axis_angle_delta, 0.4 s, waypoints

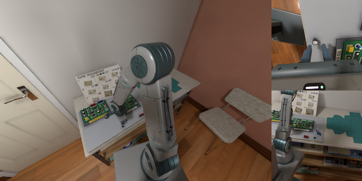R 352 139 84, 0 0 -100, 95 30 1, 29. Base. Camera 3 128 727, 70 -20 -69, -27 -96 0

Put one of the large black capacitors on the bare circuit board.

position: -0.6 0.1 -4.4; rotation: -0.27 -0.33 -0.90 0.5
